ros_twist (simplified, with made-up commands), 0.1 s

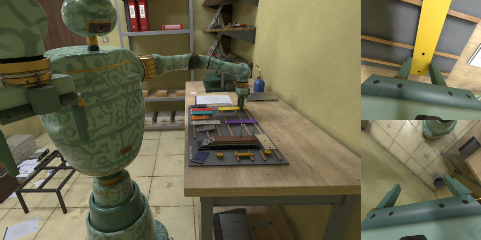R 386 -334 283, 0 0 -100, 0 100 0, 110. L 373 691 29, -1 0 -100, -54 84 1, 44. Base. Camera 753 -461 463, -53 75 -40, 82 56 -5

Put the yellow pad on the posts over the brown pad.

right_twist: {linear: {x: 0.000, y: 0.000, z: 0.000}, angular: {x: 0.00, y: 0.00, z: 0.00}}
right_gripper: {position: 0.110}
left_twist: {linear: {x: 0.015, y: -0.028, z: 0.148}, angular: {x: 0.00, y: 0.00, z: 0.00}}
left_gripper: {position: 0.035}
cmd_vel: {linear: {x: 0.000, y: 0.000}, angular: {z: 0.00}}
